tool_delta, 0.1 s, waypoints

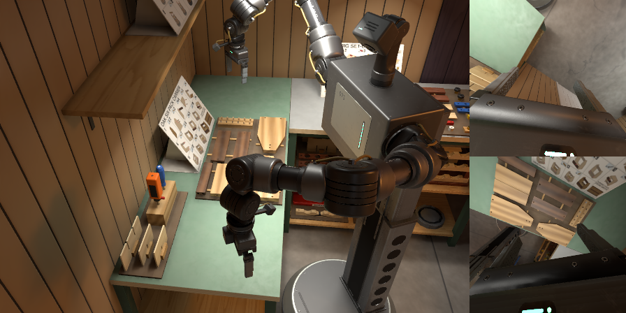R -19 844 1525, -3 100 -2, -50 0 86, 110. L -9 909 667, 0 100 0, 27 0 -96, 110. Base. Camera 1264, -2 65 76, 100 3 0

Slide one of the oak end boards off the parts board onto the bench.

R449519572501504435500 L500500500500500500500 B501500500
